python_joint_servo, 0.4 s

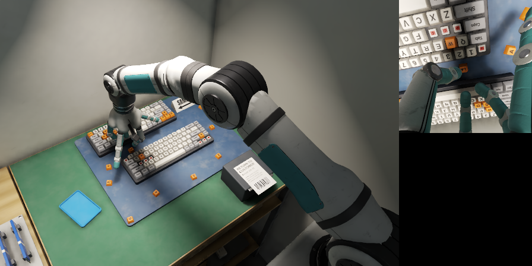R joints -8 61 62 1 56 -15, 749 100 70, 2 2 -100, 92 39 2, 31, tips 0 -23 147, 109 -35 133, 14 19 147, -14 19 147, -113 -37 129. Torso joints 764. Base. Camera 107 382 895, 48 -45 -75, -63 -77 5
arm.servo_j([-0.138, 1.063, 1.078, 0.017, 0.980, -0.270])
arm.gripper.move(0.031)
arm.move_thumb(0.000, -0.023, 0.147)
arm.move_index(0.109, -0.035, 0.133)
arm.move_middle(0.014, 0.019, 0.147)
arm.move_ring(-0.014, 0.019, 0.147)
arm.move_little(-0.113, -0.037, 0.129)
torso.move(0.764)
base.move(0.000, 0.000, 0.000)

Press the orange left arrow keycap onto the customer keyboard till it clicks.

arm.servo_j([-0.141, 1.086, 1.026, -0.025, 1.071, -0.182])
arm.gripper.move(0.041)
arm.move_thumb(0.000, -0.030, 0.146)
arm.move_index(0.113, -0.036, 0.129)
arm.move_middle(0.018, 0.025, 0.147)
arm.move_ring(-0.018, 0.025, 0.147)
arm.move_little(-0.114, -0.037, 0.129)
